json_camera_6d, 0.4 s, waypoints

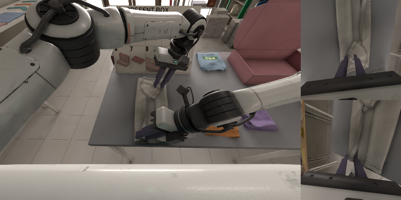R -27 127 384, -64 43 64, 77 39 51, 24. L 41 -72 510, -29 55 79, -95 -7 -30, 24. Base. Head 0 55. Camera 1218, 0 -57 -82
{"right": {"position": [-0.027, 0.127, 0.384], "rotation": [0.027, -0.819, 0.574, 0.766, 0.386, 0.514], "gripper": 0.024}, "left": {"position": [0.041, -0.072, 0.510], "rotation": [0.108, 0.835, -0.540, -0.950, -0.074, -0.303], "gripper": 0.024}, "base": [0.000, 0.000, 0.000], "head": [-0.001, 0.960]}

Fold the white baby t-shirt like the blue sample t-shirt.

{"right": {"position": [-0.011, 0.129, 0.386], "rotation": [0.028, -0.821, 0.570, 0.973, 0.152, 0.171], "gripper": 0.024}, "left": {"position": [0.064, -0.070, 0.516], "rotation": [0.113, 0.816, -0.567, -0.991, 0.052, -0.123], "gripper": 0.024}, "base": [0.000, 0.000, 0.000], "head": [0.000, 0.960]}
